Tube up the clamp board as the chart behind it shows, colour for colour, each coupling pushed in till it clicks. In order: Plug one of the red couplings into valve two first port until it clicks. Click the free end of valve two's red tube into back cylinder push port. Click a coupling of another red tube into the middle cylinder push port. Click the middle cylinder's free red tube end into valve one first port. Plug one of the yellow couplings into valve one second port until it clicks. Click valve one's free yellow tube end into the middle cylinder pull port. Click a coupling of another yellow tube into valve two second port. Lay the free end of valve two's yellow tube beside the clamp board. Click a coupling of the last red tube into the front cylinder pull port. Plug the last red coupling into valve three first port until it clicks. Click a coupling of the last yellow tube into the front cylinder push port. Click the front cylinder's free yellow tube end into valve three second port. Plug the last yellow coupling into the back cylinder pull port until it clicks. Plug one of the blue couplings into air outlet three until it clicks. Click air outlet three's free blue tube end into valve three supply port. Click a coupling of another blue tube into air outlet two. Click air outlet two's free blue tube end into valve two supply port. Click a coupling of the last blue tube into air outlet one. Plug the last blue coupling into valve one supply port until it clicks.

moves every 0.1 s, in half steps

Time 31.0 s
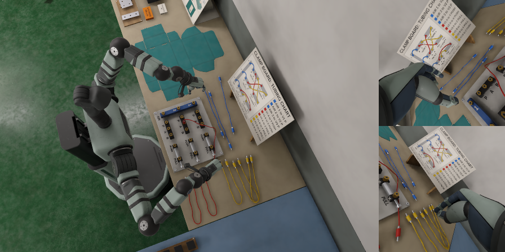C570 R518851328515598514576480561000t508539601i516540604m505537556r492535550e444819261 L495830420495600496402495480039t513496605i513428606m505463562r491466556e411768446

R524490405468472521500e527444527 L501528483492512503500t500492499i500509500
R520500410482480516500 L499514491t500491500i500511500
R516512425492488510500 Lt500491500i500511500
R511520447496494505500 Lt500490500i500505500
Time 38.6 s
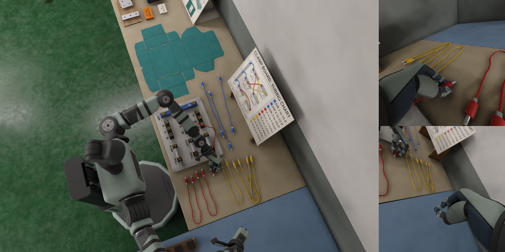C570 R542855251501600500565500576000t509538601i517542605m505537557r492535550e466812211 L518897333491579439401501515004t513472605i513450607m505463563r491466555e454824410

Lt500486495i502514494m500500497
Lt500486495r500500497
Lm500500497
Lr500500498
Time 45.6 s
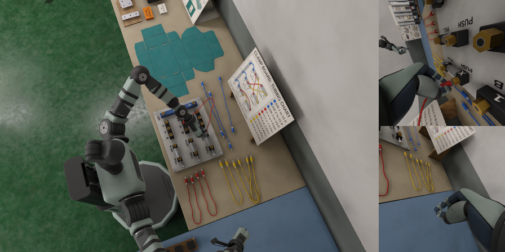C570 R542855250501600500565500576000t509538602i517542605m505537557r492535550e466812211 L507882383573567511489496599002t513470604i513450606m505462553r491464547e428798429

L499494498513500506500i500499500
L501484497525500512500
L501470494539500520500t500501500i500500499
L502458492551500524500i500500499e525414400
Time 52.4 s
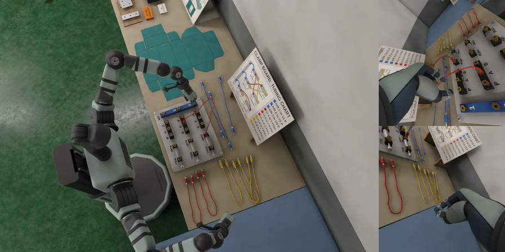C570 R527854266501600500565500576000t509537602i517542605m505537557r492535550e449812228 L485855419500600500427500568013t512479604i513442605m506463562r491466556e398785444

B480545500
B484535500
B490523500
B496510500
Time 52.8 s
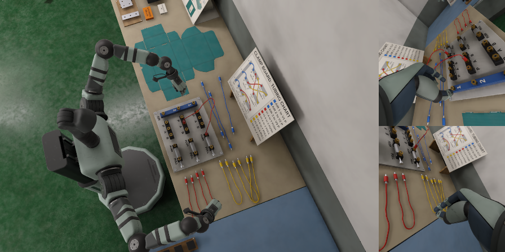C570 R512854281501600499565500576000t509537602i517542605m505537557r492535550e437812241 L470855434500600500427500568013t512479604i513442605m506463562r491466556e387785456

hold
hold
hold
hold
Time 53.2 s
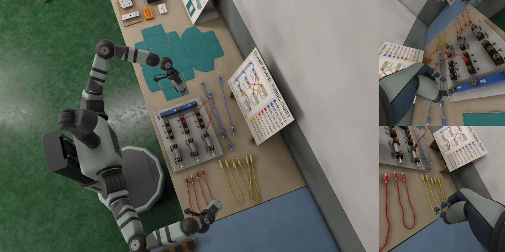C570 R513855280500600500565500576000t509537602i517542605m505537557r492535550e437812241 L471855433499600500427499568013t512479604i513442605m506463562r491466556e387785456

hold
Rt502501500
hold
hold
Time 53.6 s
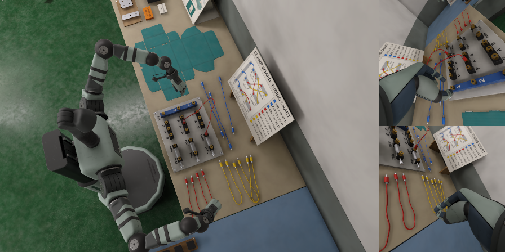C570 R512855281501600500565500576000t509537602i517542605m505537557r492535550e436812241 L470855434500600500427500568013t512479604i513442605m506463562r491466556e386785457

hold
R494504520504502502500t502500500m500500501
R490510543508506505500t502496501i500503501m500500502r500499501
R486520562517512511500t502488501i499511501m500500504r500499503
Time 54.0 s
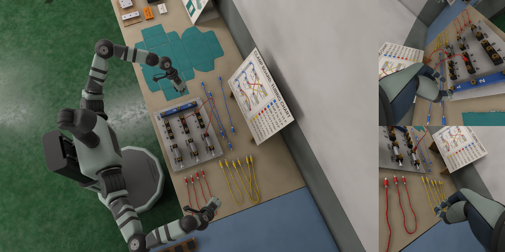C570 R512856284499600502566499575000t509537602i517542605m505537557r492535550e437813241 L471855433500600500427500568013t512479604i513442605m506463562r491466556e386785457

R484526578525518517500t501483501i498516501m500500505r500499504
R484530578534526523500t501486501i498514500r500500504
R485534572542532528500i498509499
R488540563546532530500
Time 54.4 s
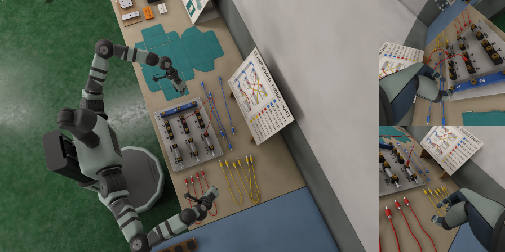C570 R509863302486595528580495560013t511521604i515557606m505537562r492534555e437817240 L471855434500600500427500568013t512479604i513442605m506463562r491466556e386785457

R488548558546532530500t501499500i499501499
R487564554543532529500
R490576550538528525500t501501501
R491578542528520517500i499500500
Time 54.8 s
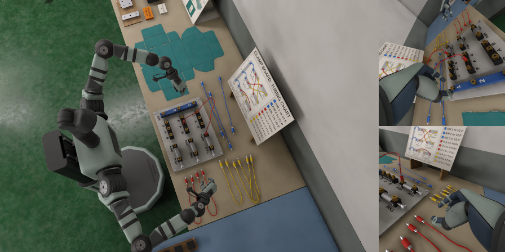C570 R506876315477577559592498538015t512520604i514558605m505537562r492534555e437824239 L471855433500600500427500568013t512479604i513442605m506463562r491466556e386785457

R490570533518514512500i499499500
R493554519509508506500t501501500
R497540509
R498522504
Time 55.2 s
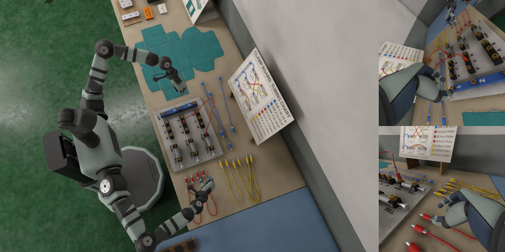C570 R505889320477571567595501532013t512521604i513557606m505537562r492534555e441825242 L471855433500600500427500568013t512479604i513442605m506463562r491466556e386785457

hold
R497498499
hold
hold
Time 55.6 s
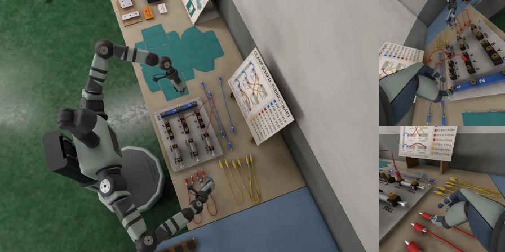C570 R505890320477571567595500532013t513522604i513557605m505537562r492534555e441825242 L471855433500600500427500568013t512479604i513442605m506463562r491466556e386785457

hold
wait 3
R492506517
R487518535
R487532535
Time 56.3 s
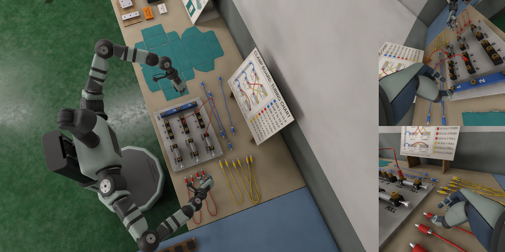C570 R504893325477571567595500532013t513522604i513557605m505537562r492534555e443825244 L471855433500600500427500568013t512479604i513442605m506463562r491466556e386785457

R490542525
R494538513
R496528505
R496514501
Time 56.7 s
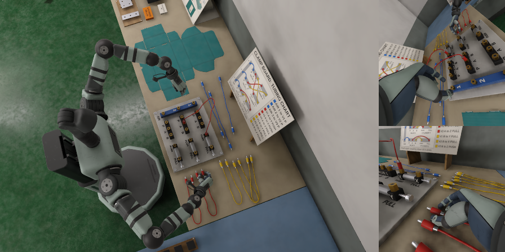C570 R503900327477571567595500532013t513522604i513557605m505537562r492534555e448826247 L471855433500600500427500568013t512479604i513442605m506463562r491466556e386785457

R497504499499502498500
hold
R497502499500500500500
Rt498500501i499500500
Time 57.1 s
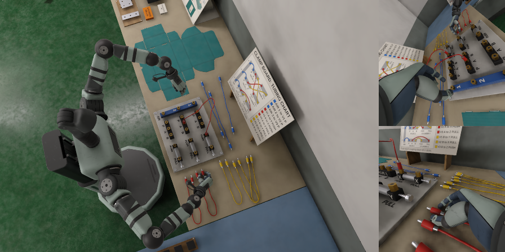C570 R503900327478571567595499532013t514522604i513557605m505537562r492534555e448826247 L471855434500600500427500568013t512479604i513442605m506463562r491466556e386785457

hold
Rt498501500i499498500
R496504501t499504500i500495500
R497506499t499506500
Ri501494500
